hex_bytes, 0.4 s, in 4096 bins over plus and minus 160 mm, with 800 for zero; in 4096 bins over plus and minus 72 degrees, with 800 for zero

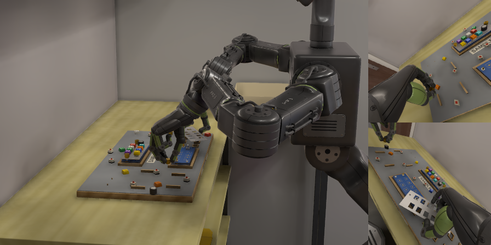R 22 518 1803, 5 99 -14, -95 0 -31, 29, tips 17 17 107, 16 77 108, 6 45 63, -10 43 56, -22 42 51. L -42 487 1487, 0 100 1, 100 0 -8, 4, tips 16 -36 124, 24 -54 126, 7 -56 125, -10 -43 56, -22 -41 51. Base. Camera 581, 0 26 97, 100 0 0

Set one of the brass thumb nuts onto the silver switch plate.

B249D58367BD8069EEDB68008008008008008008008008008008008008008008007BC7F481B7F57FA803FFF800800800800800800800800800800800800800800800800800800
